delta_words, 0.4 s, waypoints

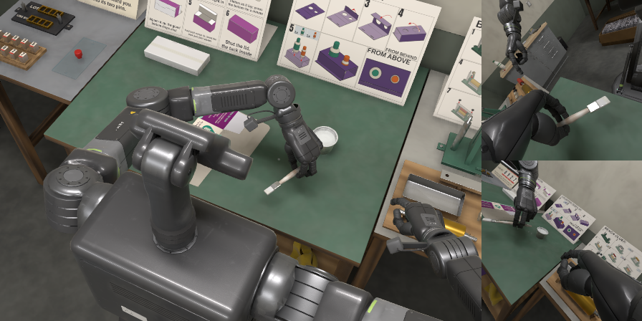R 375 1028 563, -10 97 24, 8 -23 97, 0, tips 32 78 95, 29 110 121, 5 40 64, -10 38 59, -22 37 54. L 161 1078 761, 3 100 2, -62 0 79, 8, tips 15 -35 124, 23 -58 125, 5 -58 125, -10 -42 56, -22 -42 51. Base. Camera 1976, 1 81 59, 100 -1 0

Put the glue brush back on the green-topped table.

R right 0 tipaway 0t500500501i500500500m500500500r500500500l500500500 L right 16 down 41 near 15 cw 13 tipright 1 close 8t501489497i500504499m500504498r500501501l501501501 B500500500
